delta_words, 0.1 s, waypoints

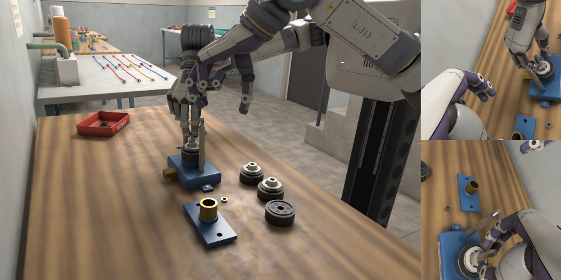R -32 257 687, 1 100 2, -20 2 -98, 20, tips 15 28 124, 24 62 125, 6 64 124, -10 43 56, -22 42 51. L 25 148 533, 0 100 0, 91 0 -41, 64, tips 15 -7 124, 24 -86 126, 6 -86 125, -10 -40 66, -21 -39 60. Base. Camera 1136, 1 38 92, 100 -3 0

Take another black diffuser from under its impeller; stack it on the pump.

R right 11 up 69 near 3 tipaway 0 open 4t500499500i500503500m500502500r500498505l500498505 L right 0 tipaway 0 close 1t500500500i500500500m500499500r500500499l500500500 B500500500
